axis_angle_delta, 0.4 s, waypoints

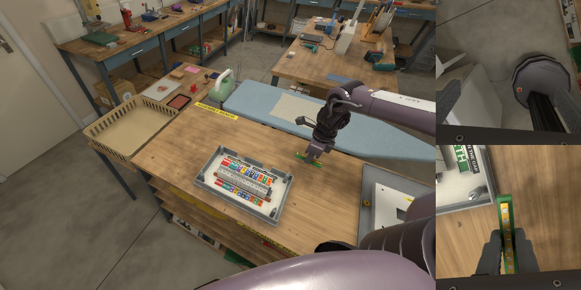R 413 -511 1016, 0 0 -100, 54 -84 0, 15. L 367 430 1221, 0 0 -100, 22 -98 0, 110. Base. Head -21 49. Camera 127 -29 1596, 62 -23 -75, -35 -94 0

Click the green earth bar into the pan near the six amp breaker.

right position: 5.6 12.3 -1.4; rotation: -0.01 0.00 1.00 5.8; gripper: 0.0
left position: 0.1 0.1 0.0; rotation: 0.37 -0.93 -0.03 0.1
base: 0.0 0.0 0.0
